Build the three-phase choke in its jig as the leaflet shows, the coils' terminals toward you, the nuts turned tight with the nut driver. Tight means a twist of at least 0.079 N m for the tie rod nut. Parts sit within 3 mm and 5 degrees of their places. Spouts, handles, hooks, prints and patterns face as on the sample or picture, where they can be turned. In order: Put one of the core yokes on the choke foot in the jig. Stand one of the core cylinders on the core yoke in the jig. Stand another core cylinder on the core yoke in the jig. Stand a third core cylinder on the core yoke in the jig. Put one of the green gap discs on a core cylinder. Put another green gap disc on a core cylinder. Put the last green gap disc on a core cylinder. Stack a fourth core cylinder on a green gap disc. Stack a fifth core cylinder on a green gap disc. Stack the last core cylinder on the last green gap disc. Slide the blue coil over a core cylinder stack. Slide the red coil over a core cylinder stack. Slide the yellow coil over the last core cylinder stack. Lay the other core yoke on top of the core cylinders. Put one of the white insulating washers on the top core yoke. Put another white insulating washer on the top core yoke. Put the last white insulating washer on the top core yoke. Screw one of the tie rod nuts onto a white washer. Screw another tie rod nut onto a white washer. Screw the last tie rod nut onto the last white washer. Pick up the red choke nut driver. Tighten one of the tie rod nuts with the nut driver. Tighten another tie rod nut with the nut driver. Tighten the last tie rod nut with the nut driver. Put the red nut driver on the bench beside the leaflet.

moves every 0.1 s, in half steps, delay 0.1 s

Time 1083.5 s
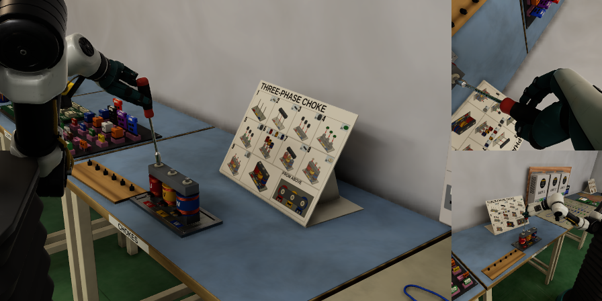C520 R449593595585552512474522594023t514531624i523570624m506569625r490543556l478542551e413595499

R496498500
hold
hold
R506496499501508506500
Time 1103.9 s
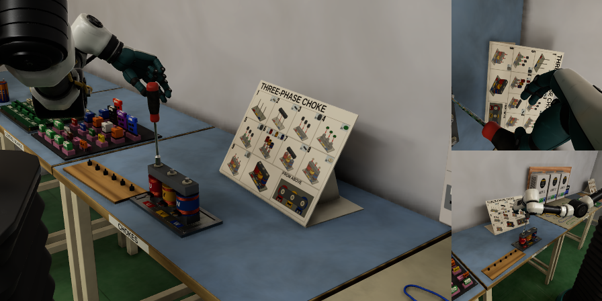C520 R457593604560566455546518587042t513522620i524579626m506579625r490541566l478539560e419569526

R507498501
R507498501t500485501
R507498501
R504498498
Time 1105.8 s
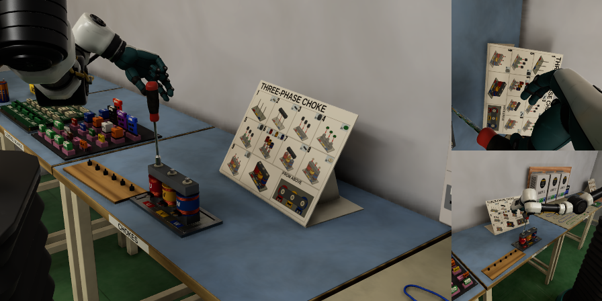C520 R457593607560566455546518587052t515512622i524579626m506579625r490541566l478539560e420564529

R481498482505496498500t500500501
R480500472507494497500t501501501
R482500466507494497500
R483502462505494498500t503495501
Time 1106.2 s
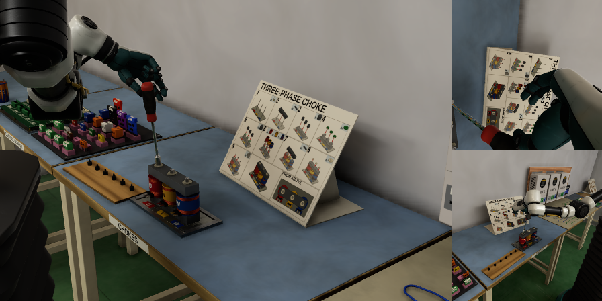C520 R454593604563567460543513590043t513521622i524579626m506579625r490541566l478539560e418570525

R484504459505494496500t504489502
R484506459505496496500t505484503
R488508459505496498500t506479504
R497512460504496498500t506475504
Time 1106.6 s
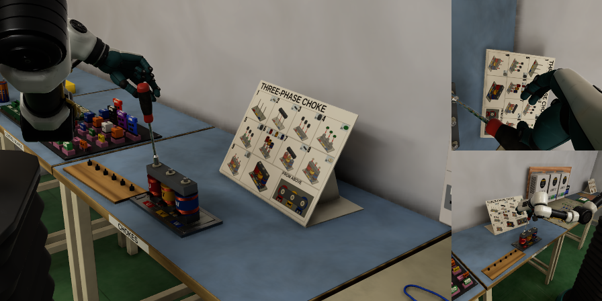C520 R450592599566567466539508592033t513531620i524579626m506579625r490541566l478539560e415578519

R510512465t506472504
R519512469t505468503
R527512472t503464503
R529512472499500498500t500460502
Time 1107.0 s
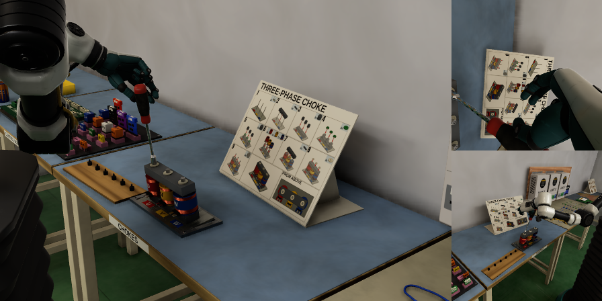C520 R451592596567567469537506593032t520532621i524579626m506579625r490541566l478539560e414583514

R525514473t499458501
Rt497456500
Rt497455499
Rt495457499
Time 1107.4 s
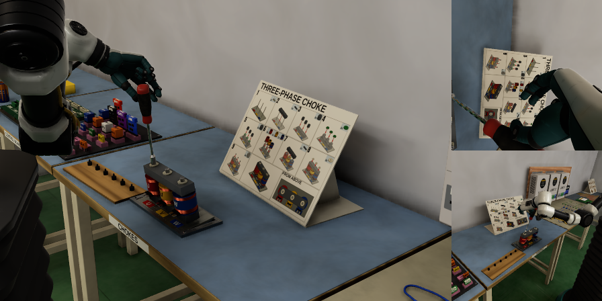C520 R452591596567568469538505593036t522528623i524579626m506579625r490541566l478539560e416583514

Rt494460498
Rt494463498
Rt494464498
R517518479t494465499
R516518486t494466500
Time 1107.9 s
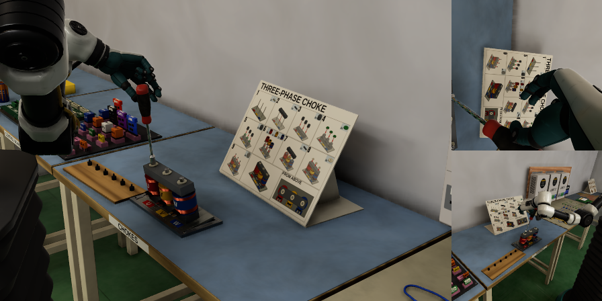C520 R452591596567568469538505592037t521527622i524579626m506579625r490541566l478539560e416583514

R515516493t493468500
R514512496t493471500
R512510497t493474500
R509508500t494477500
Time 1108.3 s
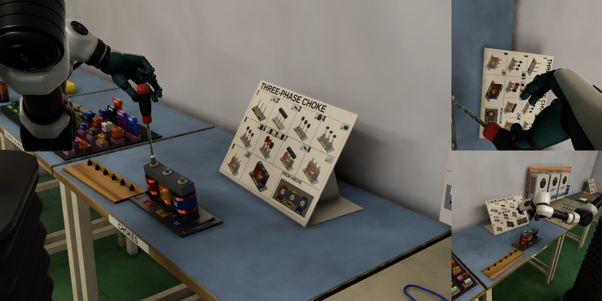C520 R453592598567567468538506592040t519524622i524579626m506579625r490541566l478539560e416581516

R509506500t494480500
R511502499t495482500
R508500499t496482500
R508500499
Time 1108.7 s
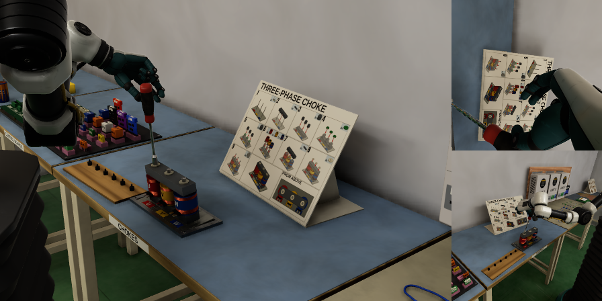C520 R454593600567567468538506592041t518523621i524579626m506579625r490541566l478539560e417580517

R507500501
R507498501
R507496501
R507496501
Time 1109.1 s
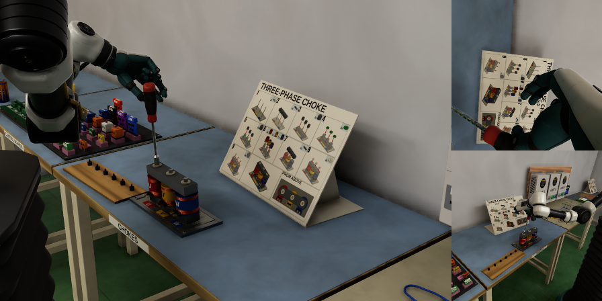C520 R455593602567567468538506592042t517522620i524579626m506579625r490541566l478539560e418579519

R507496501
R505496502
R505494502
R506494504t495485500
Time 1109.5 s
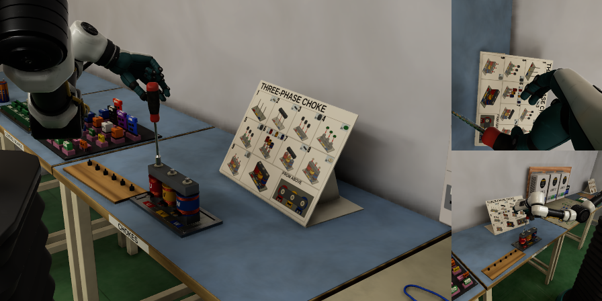C520 R457593604567567468538506593045t517519621i524579626m506579625r490541566l478539560e419577521

R505494506
R501494508
R496494511
R492494510
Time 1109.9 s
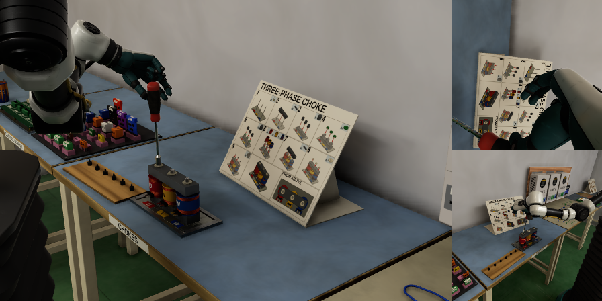C520 R457593606567567468538506592052t516512621i524579626m506579625r490541566l478539560e419575522

R490494511t497495500
R490496511t498498500
R493496508t499500501
R495496502t501505502
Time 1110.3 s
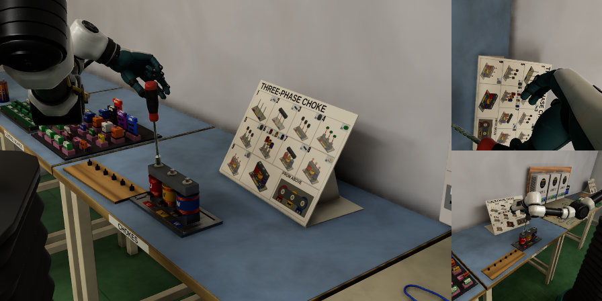C520 R456593609567567468538506592058t513506621i524579626m506579625r490541566l478539560e418571524

Rt502508503
hold
Rt502504501
hold
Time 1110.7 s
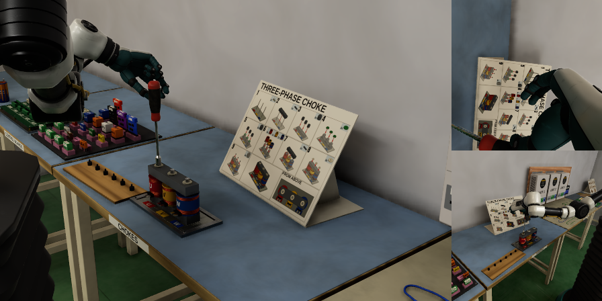C520 R455593610567567468538506592051t514513624i524579626m506579625r490541566l478539560e418570525

hold
R500496496
hold
hold
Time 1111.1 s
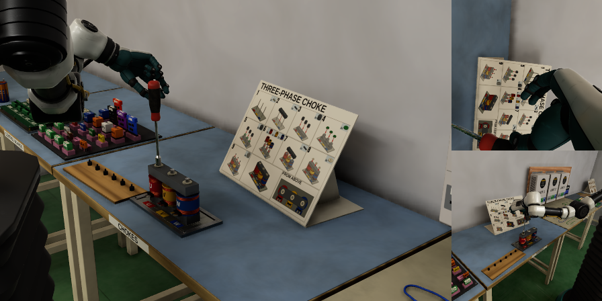C520 R456593610567567468537506593050t515514624i524579626m506579625r490541566l478539560e418571525

hold
R490496502
R483496506
R477496506
R477496504
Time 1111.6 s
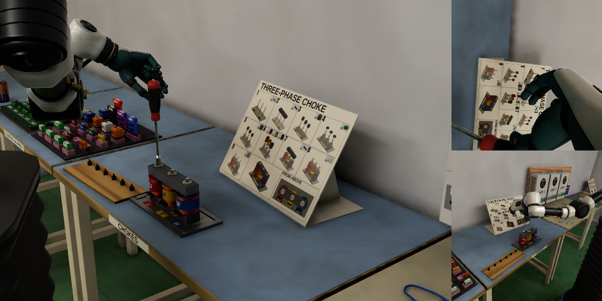C520 R454593610567567468538506592050t515514624i524579626m506579625r490541566l478539560e417569525

R477496502
R480496500497500499500
R483498492496500500500
R487498486496500500500
